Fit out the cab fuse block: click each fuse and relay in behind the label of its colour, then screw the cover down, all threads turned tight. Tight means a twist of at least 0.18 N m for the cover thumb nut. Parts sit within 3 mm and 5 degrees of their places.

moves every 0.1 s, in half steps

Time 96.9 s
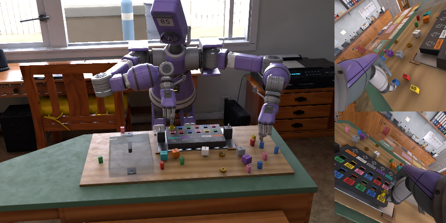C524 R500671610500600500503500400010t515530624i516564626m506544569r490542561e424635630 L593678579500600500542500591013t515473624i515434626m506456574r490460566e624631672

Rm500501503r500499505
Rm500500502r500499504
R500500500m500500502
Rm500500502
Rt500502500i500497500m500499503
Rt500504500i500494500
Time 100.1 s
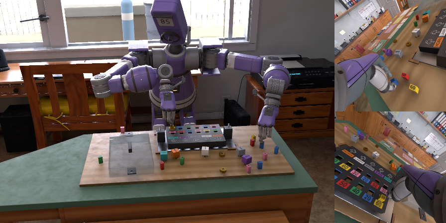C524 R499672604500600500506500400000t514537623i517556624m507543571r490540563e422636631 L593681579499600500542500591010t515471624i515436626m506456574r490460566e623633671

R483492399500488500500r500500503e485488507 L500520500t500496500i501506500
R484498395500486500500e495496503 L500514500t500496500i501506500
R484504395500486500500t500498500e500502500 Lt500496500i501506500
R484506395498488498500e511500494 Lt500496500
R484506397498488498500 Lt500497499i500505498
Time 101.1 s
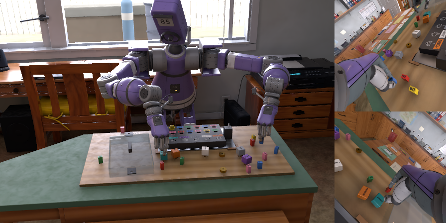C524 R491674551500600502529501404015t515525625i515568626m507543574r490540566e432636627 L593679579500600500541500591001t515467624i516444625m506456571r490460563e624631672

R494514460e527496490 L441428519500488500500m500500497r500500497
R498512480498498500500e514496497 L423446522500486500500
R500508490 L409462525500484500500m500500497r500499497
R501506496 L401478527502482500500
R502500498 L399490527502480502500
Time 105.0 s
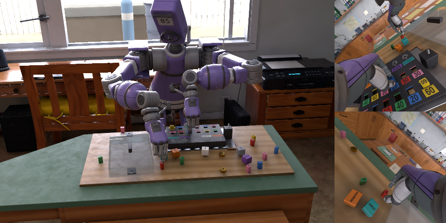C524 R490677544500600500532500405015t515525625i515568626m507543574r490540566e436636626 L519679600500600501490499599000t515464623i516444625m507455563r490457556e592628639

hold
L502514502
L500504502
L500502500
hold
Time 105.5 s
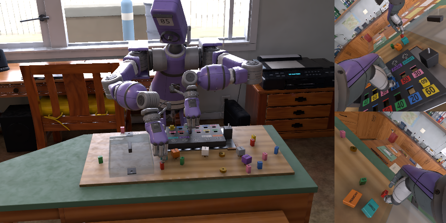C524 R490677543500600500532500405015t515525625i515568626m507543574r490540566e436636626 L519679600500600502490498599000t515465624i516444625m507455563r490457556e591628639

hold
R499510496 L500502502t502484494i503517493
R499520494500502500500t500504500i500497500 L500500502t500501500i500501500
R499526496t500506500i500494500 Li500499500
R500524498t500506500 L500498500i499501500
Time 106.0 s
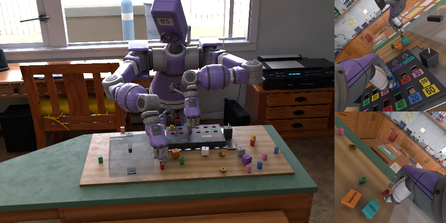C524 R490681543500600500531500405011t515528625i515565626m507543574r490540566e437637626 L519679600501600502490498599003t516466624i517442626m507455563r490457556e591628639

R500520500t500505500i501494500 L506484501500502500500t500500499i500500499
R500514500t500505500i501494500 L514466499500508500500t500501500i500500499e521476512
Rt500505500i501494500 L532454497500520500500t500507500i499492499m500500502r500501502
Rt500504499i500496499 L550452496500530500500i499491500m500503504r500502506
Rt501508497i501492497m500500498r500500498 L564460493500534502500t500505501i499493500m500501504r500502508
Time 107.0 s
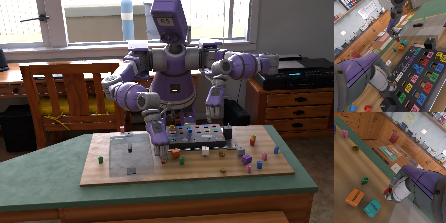C524 R491677545500600500535500406003t515534624i516559626m507543570r490540562e435636626 L544665598501600502538498592013t515473625i516433625m507457573r490460566e616624660

R532440557500468500500m500500497r500500497 L564496495498536500500e533502548
R534456564500464500500 L564498495500538500500e527510541
R536466566500462500500m500500497r500501497 L566500494500538500500e522510536
R537478568502462502500 L566506494500538500500
R538478565502462500500t502512497m500500497r500501498 L564504493500538500500
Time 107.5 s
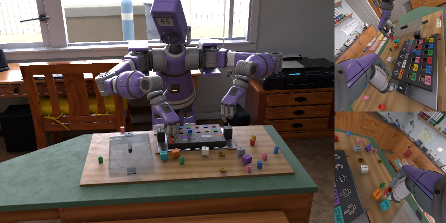C524 R500665561500600499561500421003t515534624i516560626m507544566r490541558e429633628 L560664597500600501565499576013t515473625i516433625m507457574r490460566e623626671

R539486567502462500500 L564510495500538500500
R536492566502464500500e496498501 L564514495500538500500
R537494568502462500500m500501499r500502499e498498500 L566516494500538500500
R537496568502462500500e500502500 L564522495500538500500
R536500566502464500500 L558528496500536498500
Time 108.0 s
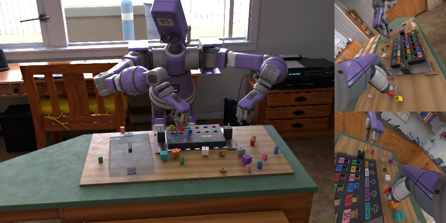C524 R510662579499600499585500447003t515534624i516560626m507544563r490543556e428633629 L578667595499600501587500549013t515473625i516433625m507457574r490460566e624629672

R538504565502464500500 L550534496500530498500
R538506565502462500500 L540538496500524500500
R539510567502462500500 L524534499500516500500
R536514566502464500500 L510522500
R537518568500464500500 L504514499
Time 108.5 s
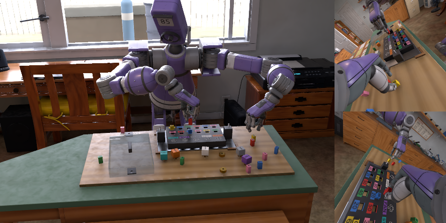C524 R520664597499600500598501479004t515534624i516560626m507544563r490543556e431637627 L588676594499600501596500528013t515473625i516433625m507457574r490460566e622633670

R534526562500466500500 L500506498500500498500
R529534551502472500500e518516496
R523538540502476500500 L500500500
R513532524500486500500
R504522511500494500500
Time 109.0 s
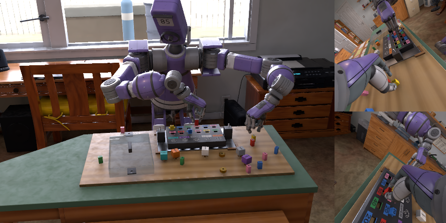C524 R528672611499600500600501506004t515534624i516560626m507544563r490543556e435642627 L588677594500600500596500528013t515473625i516433625m507457574r490460566e622633669

R501512504
R500506500
hold
hold
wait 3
R502502498499502496500
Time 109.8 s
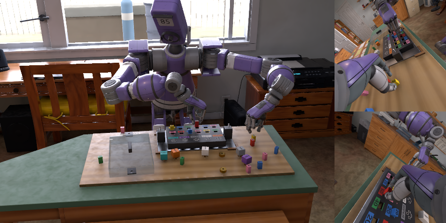C524 R528674612499600500600501507004t515534624i516560626m507544563r490543556e435643627 L588677594500600500596500528013t515473625i516433625m507457574r490460566e622633669

R503504497499504494500
R502506498497504497500
R500508498
R500512500
R502510500
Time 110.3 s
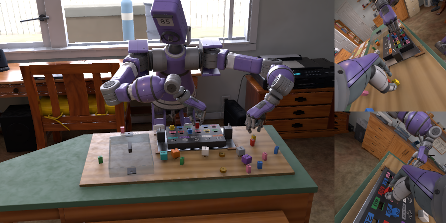C524 R529676612502600499600498505004t515534624i516560626m507544563r490543556e434644628 L588677594500600500596500528013t515473625i516433625m507457574r490460566e622633669

R500506500
hold
R500504500
hold
Rt502515495i502484495
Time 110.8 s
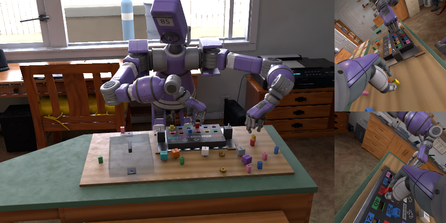C524 R529677611502600499600498505004t515534624i516560626m507544563r490543556e434645628 L588677594500600500596500528013t515473625i516433625m507457574r490460566e622633669

R500510500t503525490i504475489m500500501r500499501
R500518500t504532485i506469484
R498522500i506468484
R498524500m500501499r500501500
R498528498
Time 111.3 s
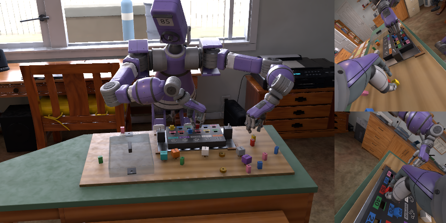C524 R529679612503600498600497505002t515535624i516559626m507545563r490543556e434646628 L588677594500600500596500528013t515473625i516433625m507457574r490460566e622633669

R498526498t505531486
R498528498
R498526498
R498516500
R498506500
hold
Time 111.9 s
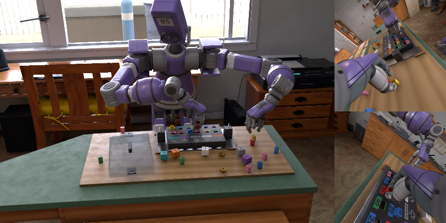C524 R529679611502600499600498505003t515535624i516559626m507545563r490543556e434646628 L588677594500600500596500528013t515473625i516433625m507457574r490460566e622633669

hold
hold
R500506500
Rt503524490i505475489 L500502498
R498502500t501509497i502491497 L499510496500502500500
R498500500t500499500i500501500 L499520494t500496500i500502500
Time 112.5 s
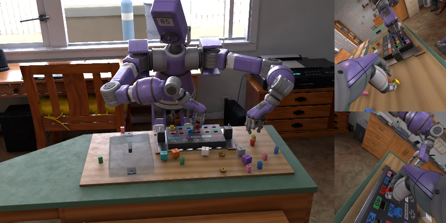C524 R529679612502600499600498505004t515534624i516560626m507545563r490543556e434646628 L588679594500600500596500527013t515473625i516433625m507457574r490460566e622633669

R500500500t500499500i500501500 L497524497t500494500i500504500
R500498500 L498524498i500505500e500500500
R499486494500502500500t501500500 L500518500t500495500i500505500
R494472481500504500500t501496500i500503500 L500512500t499495500i500505500
R486462452500510500500t500494500i499505499m500498503r500498504e499470496 L500508500t499495500i500505500
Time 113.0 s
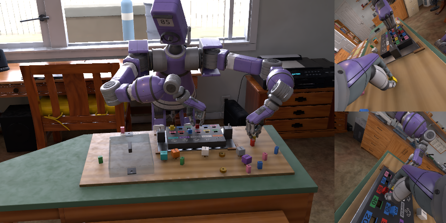C524 R528675609502600499600498503009t515531624i515564626m507545563r490543556e434644628 L588684593500600500596500527002t515465625i516440626m507457574r490460566e622634669

R476464425502516502500i500505499m500499504r500499505e501468496 Lt500495500i501505500
R470470408502520502500i500503499m499500506r500499505e505474495 Lt501497499i501503499
R470484404500520502500i500501500m499500504r500499505e509484494 L500500500t501493497i501507497m500500499r500500498
R466490399498522502500i500499500m500498505r500499504e513486493 L496484501500498502500t501488496i501511496m500500497r500500497
R467496401500522502500m500498504r500499503e519488494 L490466502500494502500t501488496
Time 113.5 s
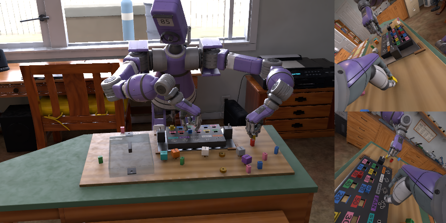C524 R519669583500600500599500484013t515527624i515568625m506543570r490541564e436638626 L587681593499600501596500529000t515464624i516442625m507457572r490460564e622634669

R468500398500522500500m500499504r500499502e525486493 L477448505500482500500m500500497r500500497
R469508400498520500500 L464440505500470500500i502511496m500500497r500500497
R469516402498520502500m500501502 L457446507500464500500m500500497
R471520410500520502500 L455458508500464500500m500500497r500500497
R476526425500516502500m500501501 L453468508500464500500
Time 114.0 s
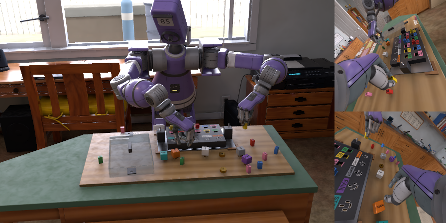C524 R511672557500600502594501466013t515527624i515567625m506543574r490540566e447635623 L577668595500600500584500555000t515464624i516442625m507457568r490459560e625629673

R482528444498512500500 L453472508500462500500m500500497r500499497
R491526467498508500500 L453476508500462502500
R497520486 L455480508500464502500m500500497r500499498
R499512494 L453484508500462502500
R499506496 L453486508500462500500
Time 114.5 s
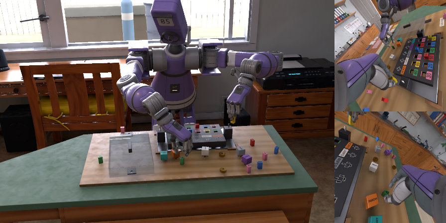C524 R509677551500600502592501461013t515527624i515567625m506543574r490540566e454636623 L564662597500600500559500581000t515464624i516442625m507456564r490458557e625626674

R500502500498502500500 L453490508500464500500t502489496m500499499r500499499
L453494508500462500500
R500500500 L451498508500462500500
L453500508500462502500e481484467
L455504508500462502500
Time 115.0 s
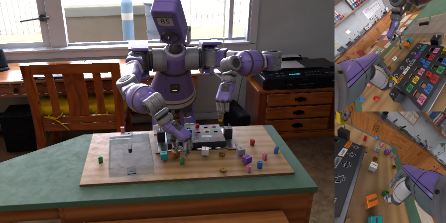C524 R509678551499600501592501461013t515527624i515567625m506543574r490540566e454636623 L551661599500600500528500596000t515464624i516442625m507455563r490457556e621623667

L455510508500462500500
L453520508502462500500
L457530507502466500500
L464540505500472500500
L472548504498478500500
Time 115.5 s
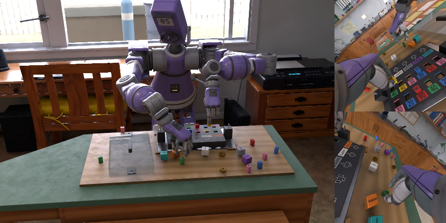C524 R509678551499600501592501461013t515527624i515567625m506543574r490540566e454636623 L541668601500600500499500600000t515464624i516442625m507455563r490457556e611623654

L486540503500488500500
L495526503
L500514500
L500506500500500500500e500496500
hold
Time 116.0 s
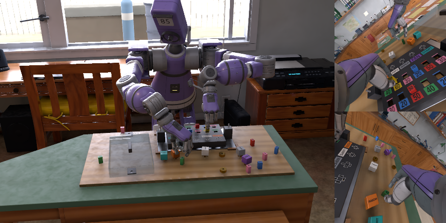C524 R509678551499600501592501461013t515527624i515567625m506543574r490540566e454636623 L539674602500600500494500600000t515464624i516442625m507455563r490457556e609625652

hold
L500500500
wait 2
L500502500496498499500
L498504500492496500500
L498506502494496499500
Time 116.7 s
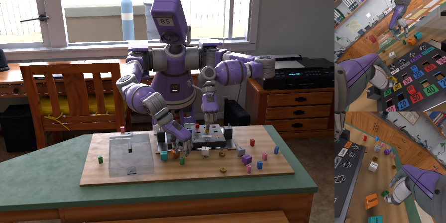C524 R509678551499600501592501461013t515527624i515567625m506543574r490540566e454636623 L538675602500600497492503600000t515464624i516442625m507455563r490457556e609625652

L500508500
L500510500
L500510500
L500506500
hold
hold
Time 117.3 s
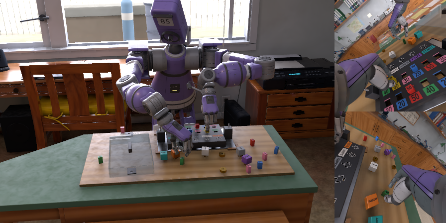C524 R509678551499600501592501461013t515527624i515567625m506543574r490540566e454636623 L539677602501600496491504600000t515464624i516442625m507455563r490457556e609627651

L502510500t503481493i503518493r500500501
L502518502t504471487i505528486
L500520502t504469486i506529485
L500524502502500500500i506530485
L502526502r500500499
